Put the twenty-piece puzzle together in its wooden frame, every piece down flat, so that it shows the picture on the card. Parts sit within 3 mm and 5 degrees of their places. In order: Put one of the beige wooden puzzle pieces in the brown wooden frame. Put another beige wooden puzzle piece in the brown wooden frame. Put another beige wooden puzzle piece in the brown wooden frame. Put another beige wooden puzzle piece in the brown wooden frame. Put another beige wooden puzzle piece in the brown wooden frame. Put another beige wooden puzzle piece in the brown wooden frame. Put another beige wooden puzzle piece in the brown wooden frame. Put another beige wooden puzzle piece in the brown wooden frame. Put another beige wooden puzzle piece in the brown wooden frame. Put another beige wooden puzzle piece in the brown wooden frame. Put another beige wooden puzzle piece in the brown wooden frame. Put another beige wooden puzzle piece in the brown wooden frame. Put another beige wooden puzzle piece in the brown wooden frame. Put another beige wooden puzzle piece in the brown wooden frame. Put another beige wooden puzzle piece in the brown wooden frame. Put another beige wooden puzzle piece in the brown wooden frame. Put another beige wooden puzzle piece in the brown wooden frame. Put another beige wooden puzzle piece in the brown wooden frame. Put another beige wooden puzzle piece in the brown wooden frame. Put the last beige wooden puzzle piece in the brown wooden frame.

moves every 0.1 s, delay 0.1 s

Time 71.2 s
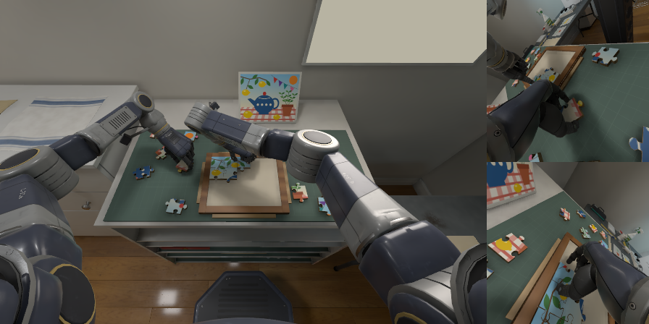C554 R500640355503600500600497504031t515515624i515578625m506544568r490541561l478540555e536582312 L444646353503600499413503549028t515483624i515424625m506456573r491459565l479461559e401580299 E500554

Lm500500497r499500497
hold
Lm500500498r500499498l500499499
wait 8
R501496499 L501492498
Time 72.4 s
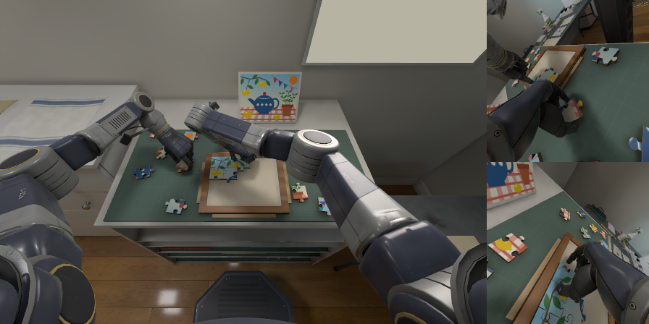C554 R500640355503600500600497504032t515515624i515578625m506544568r490541561l478540555e536582312 L444646353503600499413503549028t515483624i515424625m506456569r490458561l479460556e401580299 E500554

R502492499 L501485498
R504490499m500500502r500500502l500500502e504492504 L503481497500499500500e497489501
R508489500m500500504r500499503e508488505 L508480494499497500500
R516490501500501500500i500501500m500500505l500500502e515488506 L515482488500495500500
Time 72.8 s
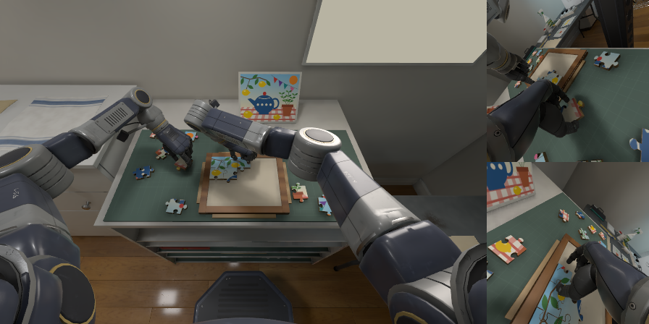C554 R501638355503600500600497504032t515514624i515578625m506543569r490541561l478540555e537580313 L445640352503600499413503548028t515483624i515424625m506456569r490458561l479460556e399577298 E500554

R525493500500502500500r500499503l500500502e524489506 L522486482500492500500
R535496497500502500500e535492505 L531491476500488500500
R543498493500502500500m500500501e543494503 L538496471500486500500
R547499488500502500500l501499502e546492501 L539499470500485500500
